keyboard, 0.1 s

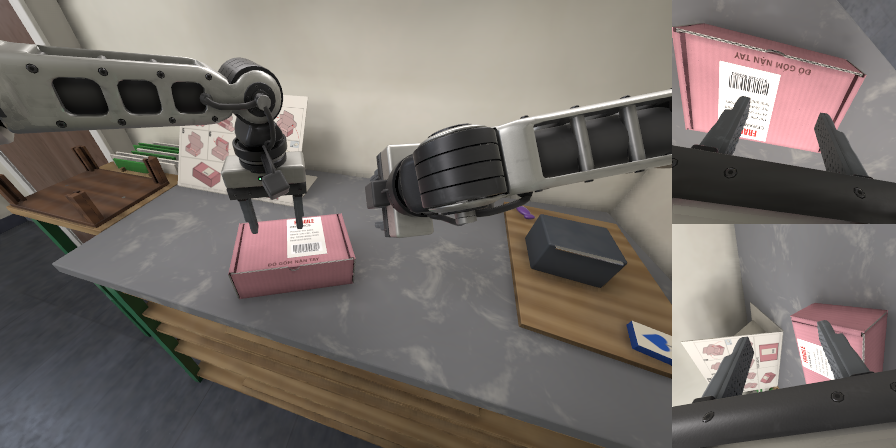R 74 230 344, -13 64 75, 10 76 -64, 66. L -103 269 336, -1 100 8, -99 0 -17, 66. Base. Head -11 39. Camera 1217, 0 63 78, 100 0 0

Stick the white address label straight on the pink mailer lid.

L> a24 r11 s8 i1
